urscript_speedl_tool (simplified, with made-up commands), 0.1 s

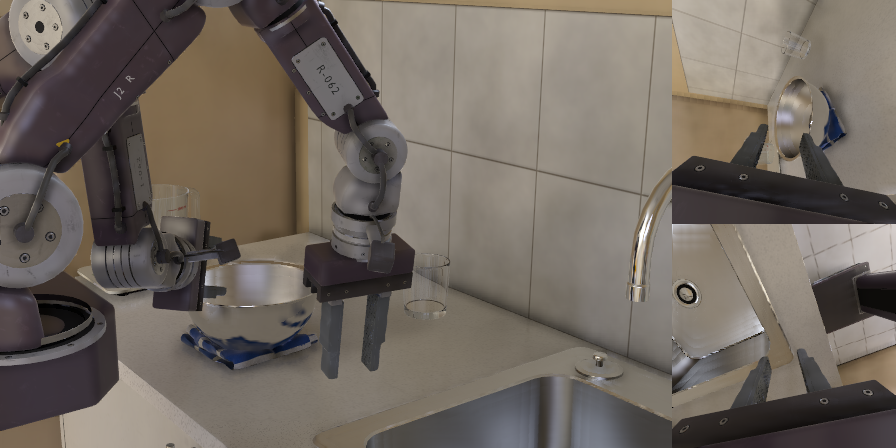R 16 441 1023, -7 99 16, -90 0 -43, 40. L -160 400 1239, 24 34 91, -9 94 -33, 48. Camera 575, 0 26 96, 100 0 0

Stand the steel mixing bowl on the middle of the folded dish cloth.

halt
